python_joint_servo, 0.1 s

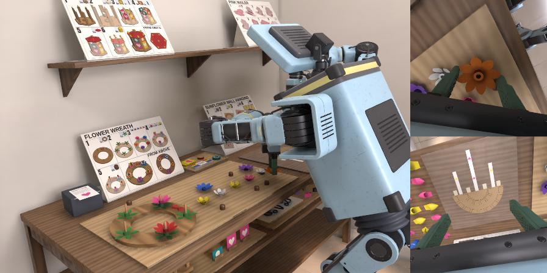R joints 4 121 34 112 119 -86 36, 424 -370 285, 0 0 -100, 0 100 0, 110. L joints 108 9 -95 113 -100 88 -31, 340 -33 59, 0 0 -100, -69 73 0, 68. Torso joints 405. Base. Camera -467 1177 600, 68 -69 -26, -72 -69 -6
right.servo_j([0.067, 2.112, 0.594, 1.948, 2.078, -1.506, 0.625])
right.gripper.move(0.110)
left.servo_j([1.884, 0.150, -1.653, 1.980, -1.752, 1.532, -0.544])
left.gripper.move(0.068)
torso.move(0.405)
base.move(0.000, 0.000, 0.000)

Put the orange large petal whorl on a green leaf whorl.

left.servo_j([1.917, 0.294, -1.619, 2.068, -1.711, 1.550, -0.579])
left.gripper.move(0.056)
